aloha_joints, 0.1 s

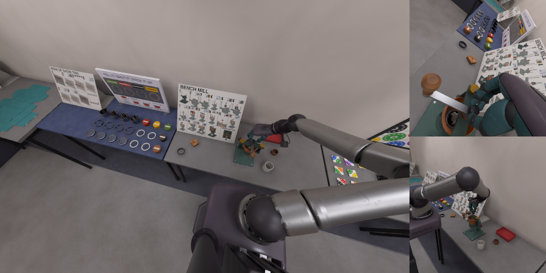R joints 64 64 66 108 -26 45 -81, 453 -2 1038, 1 2 -100, 8 100 2, 11, tips 16 34 124, 24 60 125, 7 60 125, -10 42 56, -22 42 51. Torso joints 845. Base. Camera 8 170 1716, 50 14 -85, 26 -97 0
[1.122, 1.124, 1.149, 1.877, -0.451, 0.783, -1.412, 0.11, 0.016, 0.034, 0.124, 0.024, 0.060, 0.125, 0.007, 0.060, 0.125, -0.010, 0.042, 0.056, -0.022, 0.042, 0.051, 0.845, 0.000, 0.000, 0.000]

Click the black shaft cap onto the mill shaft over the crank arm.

[1.115, 1.137, 1.134, 1.873, -0.460, 0.773, -1.418, 0.00, 0.020, 0.063, 0.111, 0.021, 0.045, 0.119, 0.006, 0.045, 0.118, -0.010, 0.043, 0.056, -0.022, 0.042, 0.051, 0.845, 0.000, 0.000, 0.000]
